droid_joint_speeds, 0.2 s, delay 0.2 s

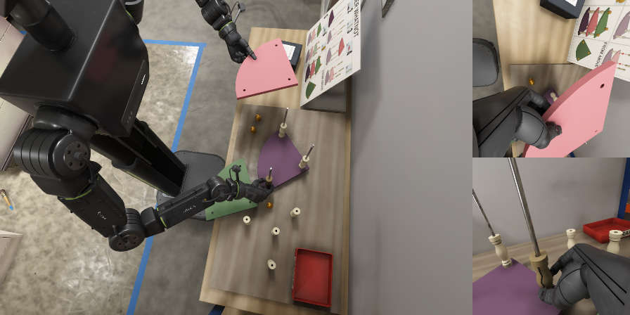R joints 4 28 -40 97 -20 -34 115, 498 -97 75, 41 64 -65, 84 -54 0, 8, tips 13 24 104, 14 52 105, 5 38 53, -8 35 47, -18 35 43. L joints 60 99 -101 133 21 0 -140, 396 271 281, 74 -67 8, -8 3 100, 5, tips 14 -32 103, 19 -50 104, 5 -50 104, -8 -36 47, -18 -35 43. Torso joints 925. Base. Camera 491 -308 941, -14 32 -94, 98 17 -8

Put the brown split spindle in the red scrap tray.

[0.18, 0.26, -0.06, 0.60, 0.37, -0.55, -0.11, 1.00, 0.000, 0.000, 0.000, 0.000, 0.000, 0.000, 0.000, 0.000, 0.000, 0.000, 0.000, 0.000, 0.000, 0.000, 0.000, -0.01, 0.00, 0.01, 0.00, 0.00, 0.00, 0.00, 1.00, 0.000, 0.000, 0.000, 0.000, 0.000, 0.000, 0.000, 0.000, 0.000, 0.000, 0.000, 0.000, 0.000, 0.000, 0.000, 0.000, 0.000, 0.000, 0.00]
